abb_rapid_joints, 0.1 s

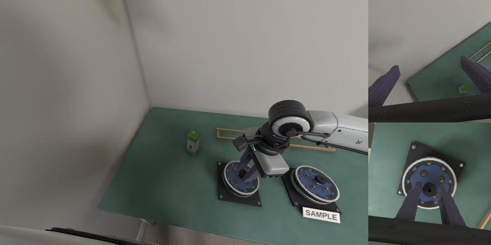R joints 87 47 -91 123 -94 88 -25, 368 -165 89, 0 0 -100, 98 21 0, 35. L joints 151 -16 127 45 -110 -94 137, 587 184 602, 57 -31 -76, -48 -88 0, 128. Torso joints 395. Base. Camera 151 13 517, 71 11 -70, 16 -99 0
T_ROB_R: MoveAbsJ [86.7,46.7,-90.7,123.1,-93.8,88.4,-25.4], vmax, fine, tool0;
T_ROB_R: g_MoveTo 35.1;
T_ROB_L: MoveAbsJ [150.8,-15.7,126.8,44.8,-109.9,-93.5,137.1], vmax, fine, tool0;
T_ROB_L: g_MoveTo 128.0;
Set_torso [395.0];
Set_base [0.0,0.0,0.0];

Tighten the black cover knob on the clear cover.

T_ROB_R: MoveAbsJ [87.4,46.5,-91.5,122.9,-93.6,88.0,-53.1], vmax, fine, tool0;
T_ROB_L: MoveAbsJ [150.8,-15.7,126.8,45.0,-109.9,-93.5,137.0], vmax, fine, tool0;
Set_base [-0.1,0.0,0.0];
